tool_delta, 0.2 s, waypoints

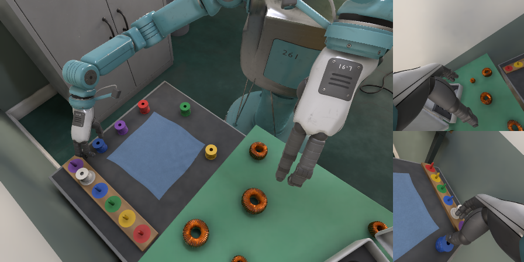R -327 665 349, -1 100 0, -26 -1 -96, 50, tips 15 14 125, 21 79 126, 4 79 126. L 136 319 171, 0 100 0, 35 0 94, 96, tips 15 12 123, 21 -106 124, 4 -106 125. Base. Camera 1358, -2 86 51, 100 2 0

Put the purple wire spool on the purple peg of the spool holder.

R506447500500501501501t500500500i501501500m500500500 L500501500500500500500 B499500500
